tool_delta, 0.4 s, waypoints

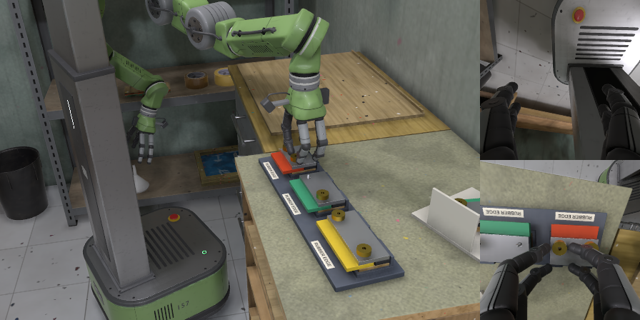R 107 538 948, 0 100 0, -33 0 94, 27, tips 19 -21 146, 18 21 147, -18 21 146, -18 -21 146. L -428 913 1657, -36 91 -22, 53 0 -85, 126, tips 18 74 147, 18 -74 147, -18 -74 147, -18 74 147. Base. Camera 1465, -3 50 86, 100 5 0

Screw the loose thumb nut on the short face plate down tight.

R502508502501500443501t500500500i500500500m500500500r500500500 L500500500 B500500500
